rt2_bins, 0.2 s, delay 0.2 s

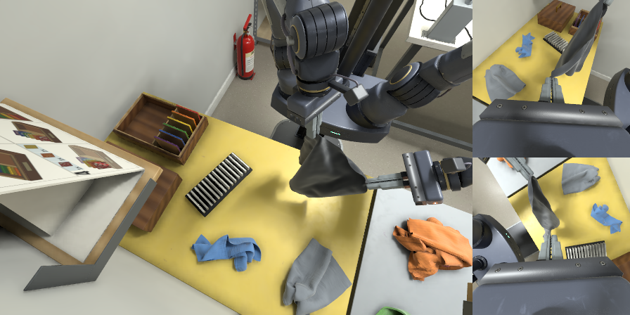R 425 -42 348, 14 27 -95, 91 -41 1, 2. L 451 142 261, 28 -74 -61, -93 -38 3, 2. Base. Camera 740 -70 801, -36 -21 -91, -43 90 -4

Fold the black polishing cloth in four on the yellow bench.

0 121 123 122 118 131 143 255 118 126 132 143 130 115 255 128 128 128
